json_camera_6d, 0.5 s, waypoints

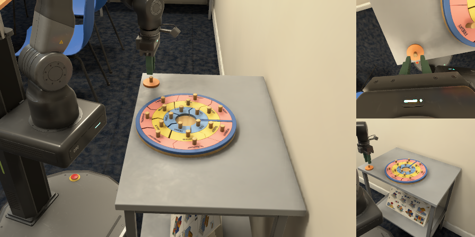R -94 -172 1294, -2 82 58, -15 57 -81, 25. Camera 681, 2 -81 -59
{"arm": {"position": [-0.094, -0.172, 1.294], "rotation": [0.989, 0.098, -0.112, -0.148, 0.569, -0.809], "gripper": 0.025}}

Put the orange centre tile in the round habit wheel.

{"arm": {"position": [-0.095, -0.141, 1.317], "rotation": [0.989, 0.103, -0.108, -0.148, 0.578, -0.803], "gripper": 0.025}}
